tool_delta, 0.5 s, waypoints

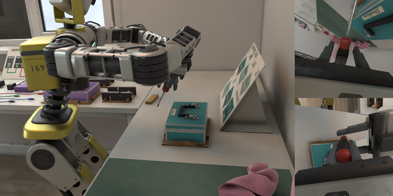R 58 338 1091, -31 82 48, 5 -49 87, 29. L 52 358 1104, -7 54 -84, 95 29 11, 52. Base. Camera 552, -2 34 94, 100 6 0

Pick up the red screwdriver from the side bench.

R500500500500499500471 L502500463 B499500500
